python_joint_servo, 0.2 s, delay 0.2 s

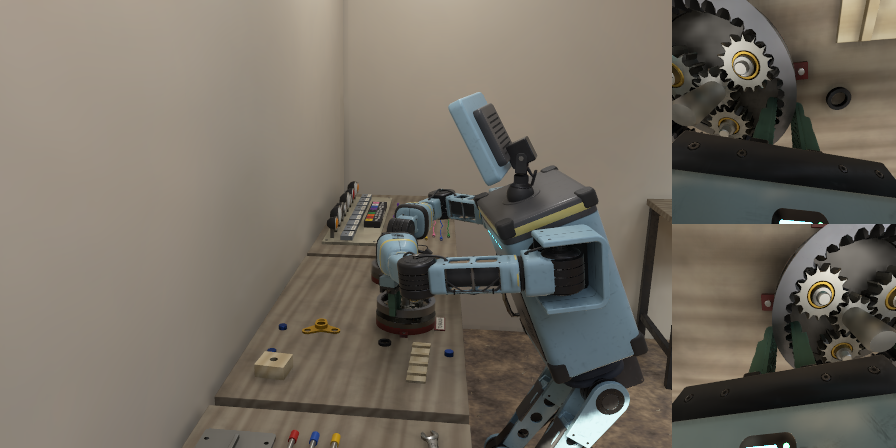R joints 103 64 -88 128 83 -88 57, 382 -280 71, -2 -1 -100, -12 99 -1, 19. L joints 105 -8 -90 80 -96 89 -119, 411 -130 70, -3 0 -100, 45 89 -1, 19. Torso joints 442. Base. Camera 536 1719 831, 3 -97 -26, -100 -2 -1
right.servo_j([1.794, 1.123, -1.538, 2.229, 1.450, -1.534, 0.990])
right.gripper.move(0.019)
left.servo_j([1.837, -0.139, -1.578, 1.396, -1.673, 1.560, -2.075])
left.gripper.move(0.019)
torso.move(0.442)
base.move(0.000, 0.000, 0.000)

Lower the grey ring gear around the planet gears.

right.servo_j([1.774, 1.119, -1.544, 2.215, 1.440, -1.519, 0.975])
right.gripper.move(0.000)
left.servo_j([1.822, -0.132, -1.586, 1.399, -1.683, 1.542, -2.085])
left.gripper.move(0.000)
